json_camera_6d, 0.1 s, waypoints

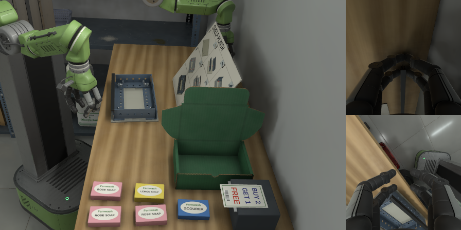R -289 -20 1140, -6 79 61, -87 -34 36, 27, tips 18 -21 146, 18 22 147, -18 22 147, -18 -22 147. L 233 -254 1629, 6 82 57, 100 -7 -1, 0, tips 18 8 146, 18 -4 146, -18 -12 146, -18 13 146. Base. Camera 791, 6 -79 -61
{"right": {"position": [-0.289, -0.020, 1.140], "rotation": [-0.489, 0.506, -0.711, -0.871, -0.338, 0.358], "gripper": 0.027, "thumb": [0.018, -0.021, 0.146], "index": [0.018, 0.022, 0.147], "middle": [-0.018, 0.022, 0.147], "ring": [-0.018, -0.022, 0.147]}, "left": {"position": [0.233, -0.254, 1.629], "rotation": [-0.031, -0.564, 0.825, 0.997, -0.071, -0.011], "gripper": 0.000, "thumb": [0.018, 0.008, 0.146], "index": [0.018, -0.004, 0.146], "middle": [-0.018, -0.012, 0.146], "ring": [-0.018, 0.013, 0.146]}, "base": [0.000, 0.000, 0.000]}

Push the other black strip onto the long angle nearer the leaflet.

{"right": {"position": [-0.289, -0.020, 1.140], "rotation": [-0.481, 0.511, -0.712, -0.875, -0.336, 0.350], "gripper": 0.027, "thumb": [0.018, -0.021, 0.146], "index": [0.018, 0.021, 0.147], "middle": [-0.018, 0.022, 0.147], "ring": [-0.018, -0.022, 0.146]}, "left": {"position": [0.233, -0.253, 1.627], "rotation": [-0.031, -0.565, 0.825, 0.997, -0.071, -0.011], "gripper": 0.001, "thumb": [0.019, 0.005, 0.145], "index": [0.018, -0.001, 0.145], "middle": [-0.018, -0.007, 0.144], "ring": [-0.018, 0.007, 0.144]}, "base": [0.000, 0.000, 0.000]}
